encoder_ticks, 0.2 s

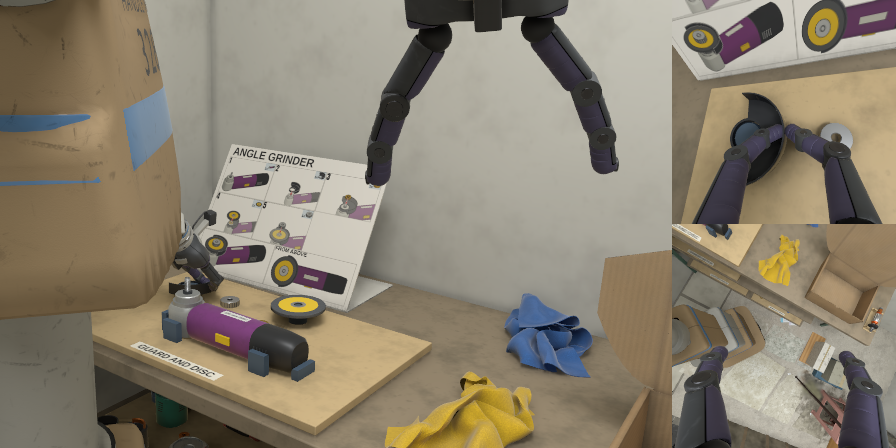R joints 114 42 -74 143 -84 17 -135, 306 -178 1235, 27 24 -93, 87 -48 13, 126, tips 0 -74 146, 0 74 147. L joints -15 40 15 58 -12 -21 136, 267 719 826, 43 47 -77, 59 -79 -15, 0, tips 0 9 146, 0 -7 147. Torso joints 666. Base. Camera 53 -583 1316, 33 91 -27, 94 -33 4
3344,2522,1202,3677,1096,2239,513,126,0,-74,146,0,74,147,1874,2501,2216,2710,1910,1814,3594,0,0,9,146,0,-7,147,666,0,0,2048

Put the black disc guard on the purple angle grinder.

3344,2522,1202,3677,1096,2239,512,126,0,-74,146,0,74,147,1874,2501,2216,2710,1910,1814,3594,0,0,-7,137,0,18,132,666,0,0,2048
